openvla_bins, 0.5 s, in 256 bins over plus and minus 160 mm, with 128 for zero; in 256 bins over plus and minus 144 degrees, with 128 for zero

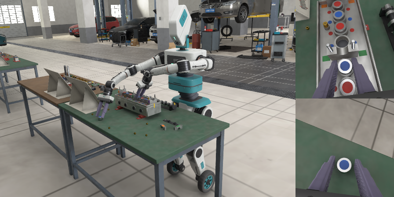R -371 134 2028, -28 94 -20, -82 -13 55, 46. L -71 -21 2135, -34 66 67, 77 -22 60, 33. Base. Camera 763, -5 -95 -30

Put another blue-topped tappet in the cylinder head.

128 128 128 128 128 128 11 128 128 128 128 128 128 92 128 128 128
